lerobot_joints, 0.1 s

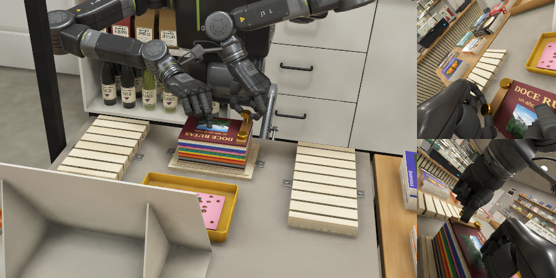R joints 87 36 -90 118 -160 36 -115, 499 60 884, 36 43 -83, 53 64 56, 0, tips 21 44 80, 17 49 125, 6 43 74, -10 40 66, -23 39 60. L joints 127 24 -114 113 87 -100 144, 463 148 897, 0 0 -100, -47 -88 0, 10, tips 18 -29 106, 18 -64 108, 6 -45 62, -10 -43 56, -22 -42 51. Torso joints 183. Camera 1547 304 1531, -82 -19 -54, -24 97 2
{"right_j1.pos": 87.3, "right_j2.pos": 35.6, "right_j3.pos": -89.6, "right_j4.pos": 117.9, "right_j5.pos": -160.5, "right_j6.pos": 35.9, "right_j7.pos": -115.5, "right_grip.pos": 0, "right_thumb_x.pos": 21.3, "right_thumb_y.pos": 44.0, "right_thumb_z.pos": 80.4, "right_index_x.pos": 17.4, "right_index_y.pos": 49.0, "right_index_z.pos": 124.9, "right_middle_x.pos": 6.0, "right_middle_y.pos": 43.5, "right_middle_z.pos": 74.4, "right_ring_x.pos": -9.9, "right_ring_y.pos": 39.9, "right_ring_z.pos": 66.2, "right_little_x.pos": -22.6, "right_little_y.pos": 38.5, "right_little_z.pos": 59.6, "left_j1.pos": 126.8, "left_j2.pos": 24.4, "left_j3.pos": -114.4, "left_j4.pos": 112.8, "left_j5.pos": 87.2, "left_j6.pos": -99.8, "left_j7.pos": 143.8, "left_grip.pos": 11, "left_thumb_x.pos": 18.2, "left_thumb_y.pos": -29.2, "left_thumb_z.pos": 106.3, "left_index_x.pos": 18.1, "left_index_y.pos": -63.8, "left_index_z.pos": 108.2, "left_middle_x.pos": 6.3, "left_middle_y.pos": -44.8, "left_middle_z.pos": 62.4, "left_ring_x.pos": -10.4, "left_ring_y.pos": -43.2, "left_ring_z.pos": 55.6, "left_little_x.pos": -22.1, "left_little_y.pos": -42.2, "left_little_z.pos": 51.1, "t1.pos": 183.0}

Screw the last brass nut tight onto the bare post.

{"right_j1.pos": 86.2, "right_j2.pos": 34.9, "right_j3.pos": -90.8, "right_j4.pos": 116.7, "right_j5.pos": -160.6, "right_j6.pos": 36.1, "right_j7.pos": -115.9, "right_grip.pos": 0, "right_thumb_x.pos": 21.3, "right_thumb_y.pos": 44.1, "right_thumb_z.pos": 80.5, "right_index_x.pos": 20.4, "right_index_y.pos": 30.0, "right_index_z.pos": 115.9, "right_middle_x.pos": 5.8, "right_middle_y.pos": 43.5, "right_middle_z.pos": 74.5, "right_ring_x.pos": -9.6, "right_ring_y.pos": 39.5, "right_ring_z.pos": 66.9, "right_little_x.pos": -22.5, "right_little_y.pos": 39.3, "right_little_z.pos": 60.4, "left_j1.pos": 126.8, "left_j2.pos": 24.6, "left_j3.pos": -114.5, "left_j4.pos": 112.6, "left_j5.pos": 87.0, "left_j6.pos": -99.8, "left_j7.pos": 143.3, "left_grip.pos": 0, "left_thumb_x.pos": 19.1, "left_thumb_y.pos": -38.9, "left_thumb_z.pos": 101.6, "left_index_x.pos": 20.0, "left_index_y.pos": -51.6, "left_index_z.pos": 102.3, "left_middle_x.pos": 6.3, "left_middle_y.pos": -44.8, "left_middle_z.pos": 62.3, "left_ring_x.pos": -10.2, "left_ring_y.pos": -42.7, "left_ring_z.pos": 55.7, "left_little_x.pos": -21.5, "left_little_y.pos": -41.7, "left_little_z.pos": 51.3, "t1.pos": 182.0}
